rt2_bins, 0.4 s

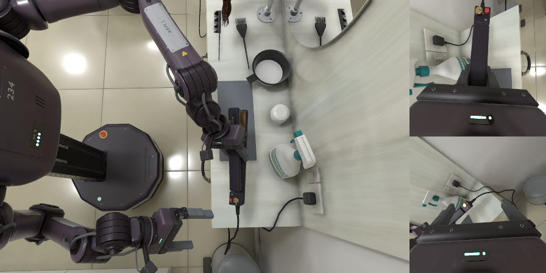R 495 -259 226, 84 -6 -54, -44 -67 -60, 110. L 614 -67 168, 48 -43 -76, -80 15 -59, 34. Camera 511 -171 925, 1 21 -98, 100 -2 0

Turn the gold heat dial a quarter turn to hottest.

0 113 131 133 128 128 130 0 131 153 118 123 153 132 255
